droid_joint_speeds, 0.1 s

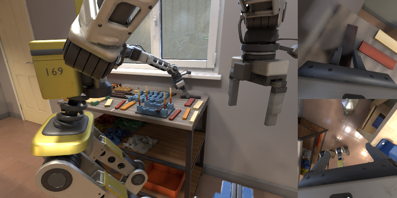R joints -33 131 28 112 -61 68 -141, 398 -284 231, 0 0 -100, 0 -100 0, 110. L joints 74 56 -103 55 -62 38 -36, 578 454 19, 47 -18 -87, -36 -93 0, 33. Torso joints 306. Base. Camera 86 -614 402, 19 93 -33, 98 -21 -4

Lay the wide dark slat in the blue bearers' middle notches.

[0.00, 0.00, 0.00, 0.00, 0.00, 0.00, 0.00, 0.00, 0.03, 0.02, -0.01, 0.03, -0.02, 0.01, 0.02, 1.00, 0.000, 0.000, 0.000, 0.00]
